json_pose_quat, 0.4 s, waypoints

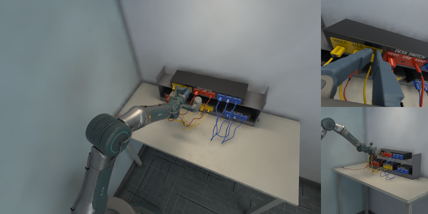R 819 -153 198, 94 -8 -33, -9 -100 -3, 7. Base. Camera 125 -372 945, 54 34 -77, 38 -91 -13
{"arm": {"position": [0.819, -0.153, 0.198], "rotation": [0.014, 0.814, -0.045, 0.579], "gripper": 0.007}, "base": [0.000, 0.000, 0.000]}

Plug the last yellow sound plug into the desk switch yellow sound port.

{"arm": {"position": [0.816, -0.153, 0.204], "rotation": [0.014, 0.812, -0.044, 0.581], "gripper": 0.022}}
